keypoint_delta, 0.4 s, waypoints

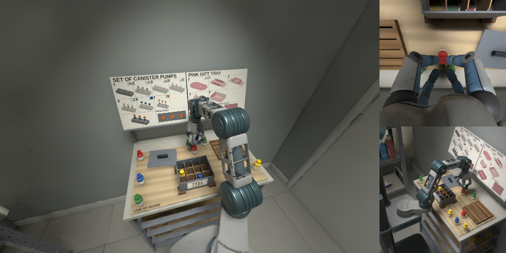R 34 576 611, 0 100 -1, -85 0 52, 30, tips 0 -25 157, 25 0 157, 0 25 157, -24 0 157. Base. Camera 705, 0 60 80, 100 0 0

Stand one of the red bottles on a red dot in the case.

R499540504504500500496500505t500500500i500500500m500500500r500500500 B500500500
